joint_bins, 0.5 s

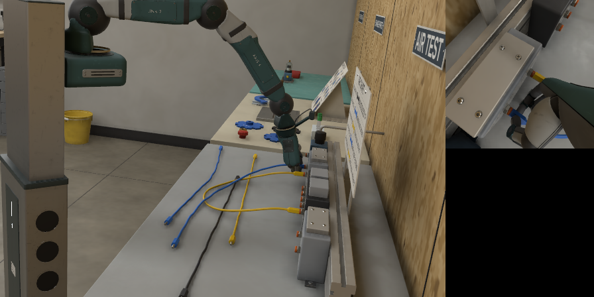R joints 24 78 65 20 119, 690 -258 48, 68 27 -68, -47 -55 -69, 0, tips 20 34 107, 19 55 110, 5 41 64. Torso joints 857. Base. Camera -502 -1451 582, 57 77 -28, 82 -57 9

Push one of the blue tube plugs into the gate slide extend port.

128 130 124 130 128 20 127 104 141 123 155 144 128 128 129 128 128 128 128
